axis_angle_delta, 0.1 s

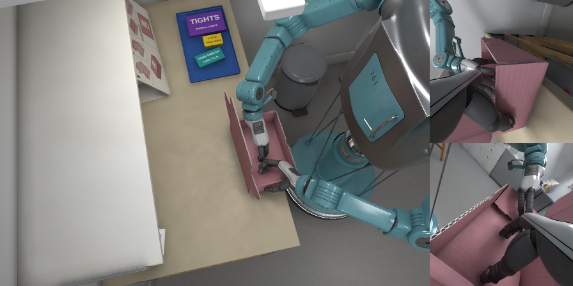R 429 -27 17, 0 2 -100, -3 100 2, 82, tips 15 -3 125, 21 91 126, 4 96 125. L 444 111 52, 71 -2 -70, -1 100 -4, 44, tips 13 -18 124, 21 -77 125, 4 -78 124. Base. Camera 641 353 1135, -5 -35 -94, -98 21 -2

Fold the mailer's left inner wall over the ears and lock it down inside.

right position: -0.1 -0.2 -1.0; rotation: 0.92 0.40 -0.05 0.3; gripper: 6.3; thumb: 0.0 1.3 0.1; index: 0.0 -0.4 0.0; middle: 0.0 -0.3 0.0
left position: 0.0 0.1 -0.5; rotation: 0.23 0.71 0.66 0.4; gripper: 2.5; thumb: 0.3 -1.2 -0.2; index: 0.0 0.9 -0.1; middle: 0.0 0.4 -0.1
base: 0.0 0.0 0.0
